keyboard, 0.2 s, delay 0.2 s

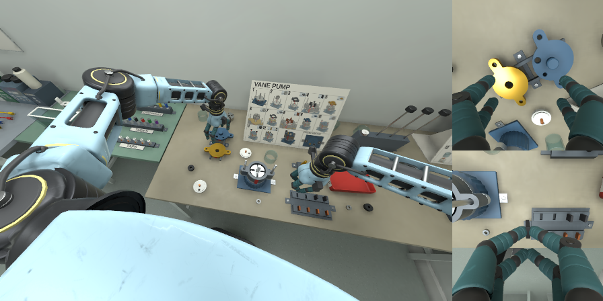R 268 525 192, 0 100 1, 99 0 -15, 0, tips 19 -7 130, 19 9 131, -19 5 130, -19 -5 130. L -40 562 469, 0 100 0, 63 0 77, 88, tips 19 52 131, 19 -52 131, -19 -53 131, -19 53 131. Base. Head 21 57. Camera 1443, 0 84 55, 100 0 0

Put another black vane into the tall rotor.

R> a37 r21 w11 L> x1
